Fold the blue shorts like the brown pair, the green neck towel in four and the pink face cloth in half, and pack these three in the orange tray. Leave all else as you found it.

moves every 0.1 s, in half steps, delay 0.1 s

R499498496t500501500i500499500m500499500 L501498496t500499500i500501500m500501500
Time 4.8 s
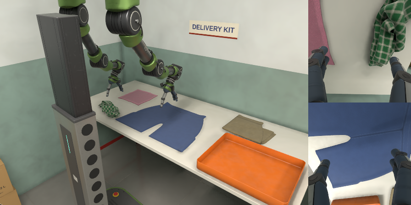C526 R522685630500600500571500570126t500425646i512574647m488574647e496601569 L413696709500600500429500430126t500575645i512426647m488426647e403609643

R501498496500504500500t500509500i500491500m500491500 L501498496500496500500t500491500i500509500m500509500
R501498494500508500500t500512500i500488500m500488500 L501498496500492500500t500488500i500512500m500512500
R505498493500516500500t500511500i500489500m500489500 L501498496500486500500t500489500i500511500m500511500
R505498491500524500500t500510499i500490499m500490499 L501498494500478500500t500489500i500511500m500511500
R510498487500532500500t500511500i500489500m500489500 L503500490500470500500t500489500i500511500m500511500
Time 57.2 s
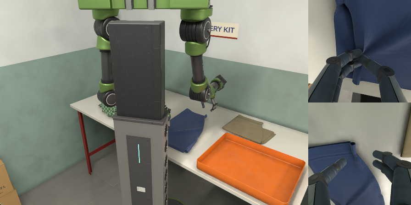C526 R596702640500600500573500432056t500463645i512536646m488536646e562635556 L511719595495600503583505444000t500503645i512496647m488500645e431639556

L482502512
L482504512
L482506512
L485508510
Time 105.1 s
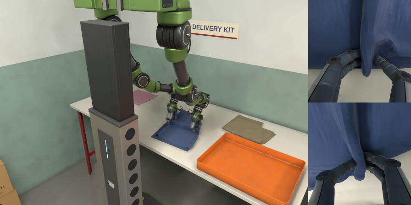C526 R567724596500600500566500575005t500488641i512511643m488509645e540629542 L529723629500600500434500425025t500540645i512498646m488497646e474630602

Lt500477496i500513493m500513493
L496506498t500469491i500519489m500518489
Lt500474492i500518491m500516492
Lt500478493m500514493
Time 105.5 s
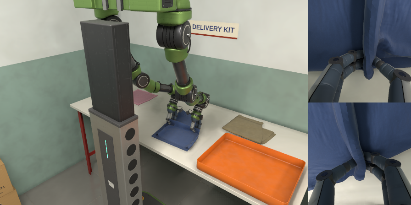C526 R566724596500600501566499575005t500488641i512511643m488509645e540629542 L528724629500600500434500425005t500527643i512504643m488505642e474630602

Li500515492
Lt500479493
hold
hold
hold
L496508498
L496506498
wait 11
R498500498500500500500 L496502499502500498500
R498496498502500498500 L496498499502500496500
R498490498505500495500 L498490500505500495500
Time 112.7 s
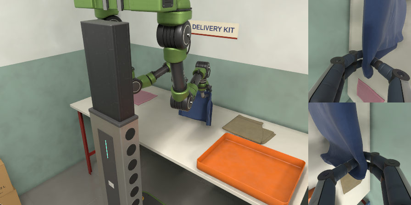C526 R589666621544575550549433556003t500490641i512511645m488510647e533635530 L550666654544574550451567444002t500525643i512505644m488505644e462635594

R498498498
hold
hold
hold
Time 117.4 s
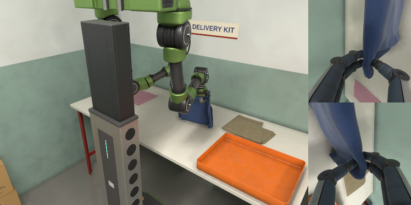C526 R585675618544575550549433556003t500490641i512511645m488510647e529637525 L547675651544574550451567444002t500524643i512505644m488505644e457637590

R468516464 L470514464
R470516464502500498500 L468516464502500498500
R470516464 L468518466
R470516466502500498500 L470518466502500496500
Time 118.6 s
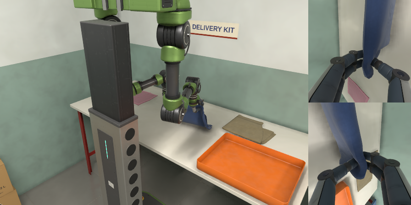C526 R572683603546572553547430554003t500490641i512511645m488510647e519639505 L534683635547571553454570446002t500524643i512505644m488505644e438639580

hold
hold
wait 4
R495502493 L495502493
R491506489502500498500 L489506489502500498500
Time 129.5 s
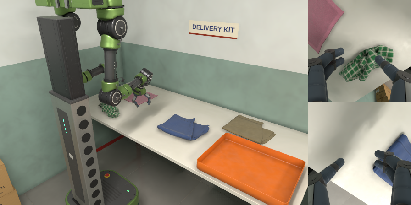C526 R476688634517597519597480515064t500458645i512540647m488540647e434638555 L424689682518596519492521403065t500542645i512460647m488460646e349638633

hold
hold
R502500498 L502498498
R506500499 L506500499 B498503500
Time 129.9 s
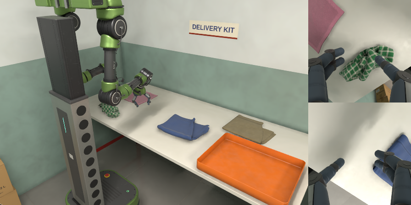C526 R476688634517597519597480515064t500458645i512540647m488540647e434638556 L424689682518596519492521403065t500542645i512460647m488460646e349638633

R514498500 L514500500 B495505500
R518498500 L518500500 B493507500
R516498500 L516498500 B493507500
R514500498 L514498498 B494507500
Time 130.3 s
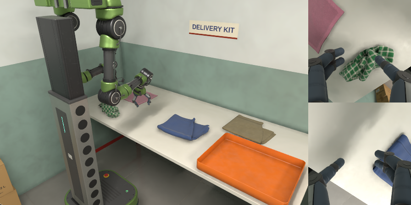C526 R476688634517597519597480515064t500458645i512540647m488540647e432638557 L424689682517597519492521403065t500542645i512460647m488460646e348638634

L510498499
hold
hold
L504500499
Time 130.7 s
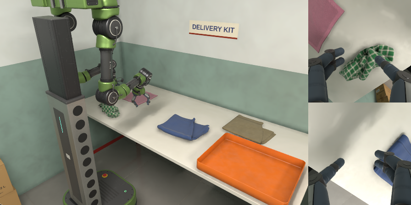C526 R474688634517597519597480515064t500458645i512540647m488540647e430638558 L423689682518596519492521403065t500542645i512460647m488460646e347638636

hold
hold
hold
hold
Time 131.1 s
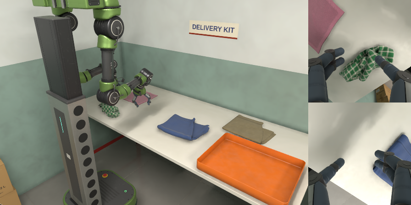C526 R476689634517597519597480515064t500458645i512540647m488540647e430638558 L424689682518597519492521403065t500542645i512460647m488460646e347638636

hold
hold
hold
hold
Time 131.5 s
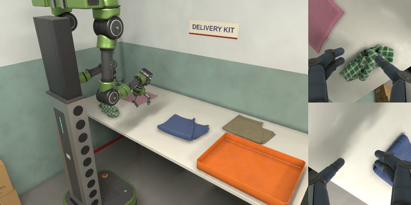C526 R475689634517597519597480515064t500458645i512540647m488540647e430638558 L424689682518596519492521403065t500542645i512460647m488460646e347638636

R498500498e500488500 L498500498e500488500
Re498476498 Le498476500
Re498464498 Le498464498
Re498458498 Le498458498
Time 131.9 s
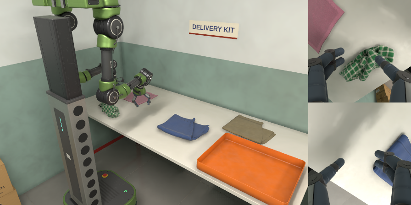C526 R475688634517597519597480515064t500458645i512540647m488540647e430637558 L424689682518597519492521403065t500542645i512460647m488460646e347637636

Re500456500 Le500456500
Re500456500 Le500456500
Re500458500 Le500458500
Re500464500 Le500464500
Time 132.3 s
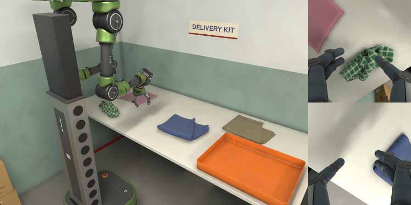C526 R475689634517597519597480515064t500458645i512540647m488540647e430630558 L424689682517597519492521403065t500542645i512460647m488460646e347630636

R498498500 L498498500
hold
hold
hold
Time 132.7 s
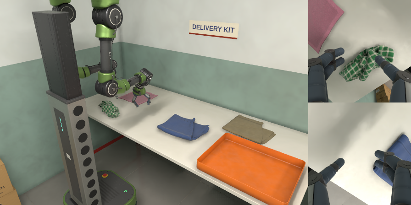C526 R475689634517597519597480515064t500458645i512540647m488540647e430625558 L424689682518596519492521403065t500542645i512460647m488460646e347625636

L491498505500496500500t500492500i500508500m500508500
L481498510498494500500t500488500i500512500m500512500
L467498520496488501500t500488500i500512500m500512500
L454500528494484501500t500497500i500502500m500502500
L443502537492478501500t500488497i500509498m500509498
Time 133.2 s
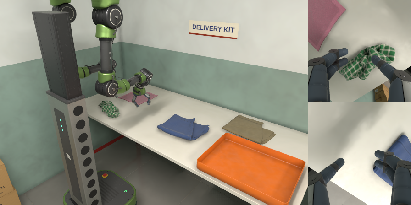C526 R475689634517597519597480515064t500458645i512540647m488540647e430625558 L421689684517597519495520402045t500532646i512469647m488469647e347625635

L434504544492474501500t500498500i500502500m500501500
L429504547492472503500t500488497i500510498m500509498
L427506549492470503500t500501501i500501501m500501501
L425508547490468503500t500494499i500505499m500505499
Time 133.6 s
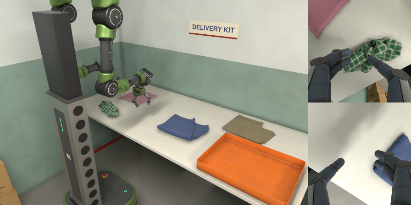C526 R475689634517597519597480515064t500458645i512540647m488540647e430625558 L411689691514598516509515402033t500525644i512474646m488474646e348625632

L425512547490468503500t500504502i500498501m500499501
L426514545490466503500
L426516545489466505500m500498501
L426522543487464504500
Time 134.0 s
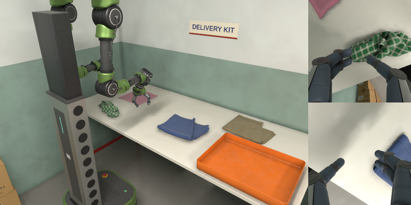C526 R475689634517597519597480515064t500458645i512540647m488540647e430625558 L398691699510599512527509404031t500524645i512476646m488476646e352625632

L428528541487466506500t500501500
L435540538489466507500
L441550533489470509500
L450554526491474509500
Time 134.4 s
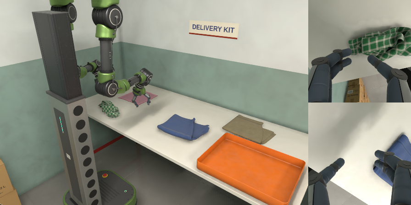C526 R475689634517597519597480515064t500458645i512540647m488540647e430625558 L386696706506600506546502411034t500526646i512475647m488475646e356626636

L459552519493478507500
L470542512495482505500
L479532507496488503500
L487518504498492504500
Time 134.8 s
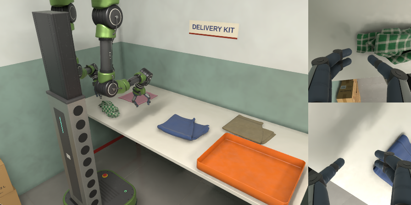C526 R475689634517597519597480515064t500458645i512540647m488540647e430625558 L379705710501600501558500419034t500526646i512475647m488475646e357626641

hold
hold
hold
hold
hold
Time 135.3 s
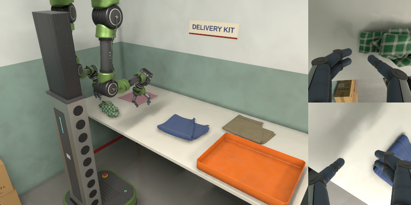C526 R475689634517597519597480515064t500458645i512540647m488540647e430625558 L377708711500600500561500421034t500526646i512475647m488475646e357626643

L498498498500496500500t500498500i500501500m500501500
L496498498500490500500t500493498i500505499m500504499
L496500498500482500500t500497499i500502500m500502500
L494502497502474500500t500494498i500505499m500505499
L494504497502466500500t500502501i500499501m500499501
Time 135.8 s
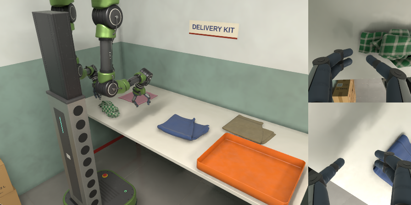C526 R475689634517597519597480515064t500458645i512540647m488540647e430625558 L377708711500600500565500424027t500522645i512478646m488478646e357626643

L494506497502460500500
L494510497500458502500
L494512497500456502500i500499500m500499500
L494516497500456502500t500501500
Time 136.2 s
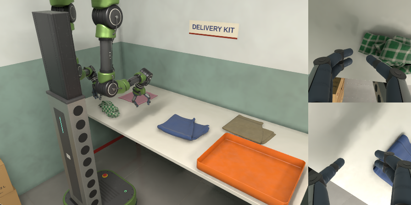C526 R475689634517597519597480515064t500458645i512540647m488540647e430625558 L376709711499600500579501439029t500523645i512477647m488477647e357626640

L497518496502456502500
L497518496502456502500
L497520496502458502500
L496520498502458500500
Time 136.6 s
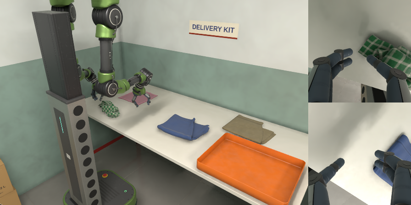C526 R475689634517597519597480515064t500458645i512540647m488540647e430625558 L375712711498600500592502462030t500524645i512477647m488477647e357626637

L499524496502456500500
L499526496502456500500
L499528496502456500500
L501528496502462500500
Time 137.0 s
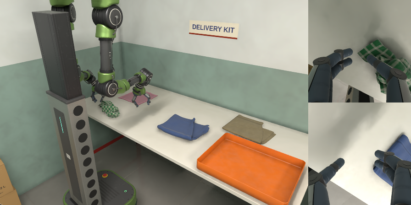C526 R475689634517597519597480515064t500458645i512540647m488540647e430625558 L375716710497600499599503487030t500524645i512477647m488477647e357626634

L501528494502466500500
L503524494502474500500
L501520494502480500500
hold
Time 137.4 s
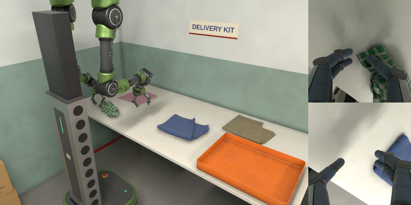C526 R475689634517597519597480515064t500458645i512540647m488540647e430625558 L375721710497600499600503508030t500524645i512477647m488477647e357625632

L498506498500494500500
hold
hold
L500498498
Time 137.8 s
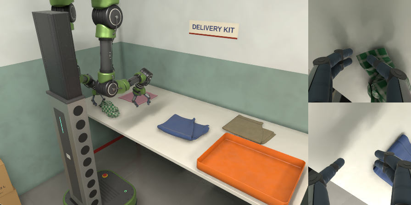C526 R475689634517597519597480515064t500458645i512540647m488540647e430625558 L375722709497600499599503513030t500524645i512477647m488477647e357625631

hold
L500500498
hold
L498502500
L498502500
L498504500
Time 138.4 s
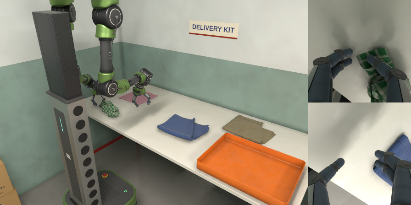C526 R475689634517597519597480515064t500458645i512540647m488540647e430625558 L375723709497600500599503513030t500524645i512477647m488477647e357625631

L500504498
L500504498
L500504498
hold
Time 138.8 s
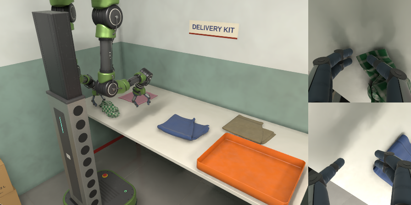C526 R475689634517597519597480515064t500458645i512540647m488540647e430625558 L375723709497600500599503513030t500524645i512477647m488477647e357625632

L498504498
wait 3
Lt500496501i500505500m500505500
hold
Lt500496500i500505500m500505500
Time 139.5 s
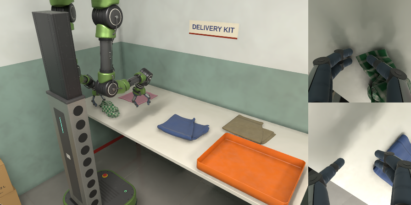C526 R475689634517597519597480515064t500458645i512540647m488540647e430625558 L375724709497600500599503513028t500523645i512478647m488478647e357625632

Lt500495500i500506500m500505500
L498502498t500495500i500505500m500505500
Lt500495500i500506500m500505500
Lt500495500i500506500m500505500
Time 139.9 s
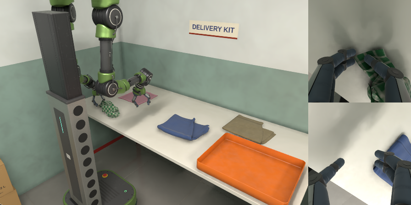C526 R475689634517597519597480515064t500458645i512540647m488540647e430625558 L376724709497600500599503513016t500517645i512485647m488484647e357625632

Lt500495500i500506500m500505500
L498502498t500495500i500506500m500505500
Lt500496500i500506500m500505500
Lt500496501i500506500m500506500
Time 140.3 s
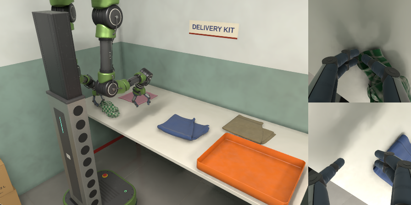C526 R475689634517597519597480515064t500458645i512540647m488540647e430625558 L375724709497600500599503513004t500512645i512491647m488489647e357625632

Lt500496501i500506500m500506500
L498504500t500495500i500506499m500506499
L498504498t500494500m500506500
Lt500494499i500503499
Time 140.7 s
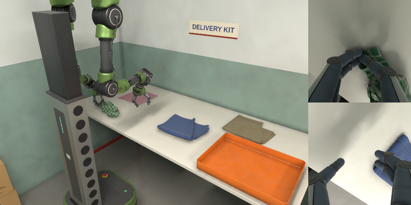C526 R475689634517597519597480515064t500458645i512540647m488540647e430625558 L376724709497600500599503513000t500507646i512497647m488495647e357625632

L498502498t500490495i500510496m500509496
Lt500480488i500518491m500517491
Lt500473482i500523486m500523486
Li500522487
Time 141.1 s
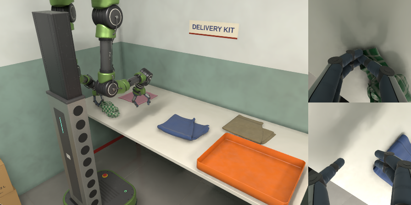C526 R475689634517597519597480515064t500458645i512540647m488540647e430625558 L375724709497600500599503513000t500504645i512499647m488498647e357625632

Lt500477485m500520488
L498502498
hold
L498504500
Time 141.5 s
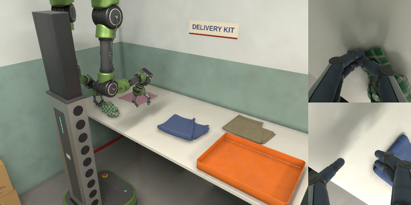C526 R475688634517597519597480515064t500458645i512540647m488540647e430625558 L375724709497600499599503513000t500500643i512501646m488500646e357625632

L500504500i500519489
hold
hold
L500502500
hold
